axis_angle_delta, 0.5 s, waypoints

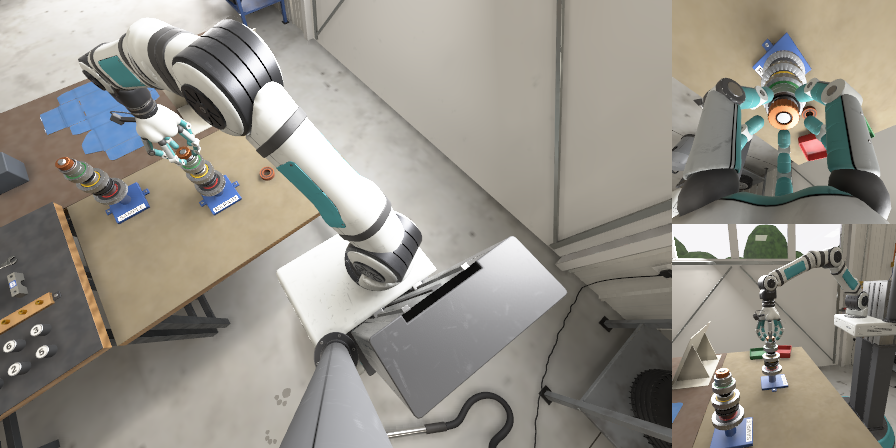R 641 289 1056, 0 0 -100, 1 -100 0, 54, tips 0 -34 146, 33 -11 146, 21 29 146, -20 28 146, -34 -11 146. Base. Camera -8 158 1644, 32 -21 -92, -53 -85 0

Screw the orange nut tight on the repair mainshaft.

position: 0.0 0.0 0.0; rotation: 0.00 0.00 1.00 60.6; gripper: 5.4; thumb: 0.0 -0.1 0.0; index: 0.0 0.0 0.0; middle: 0.0 0.0 0.0; ring: 0.0 0.0 0.0; little: 0.0 0.0 0.0
base: 0.0 0.0 0.0
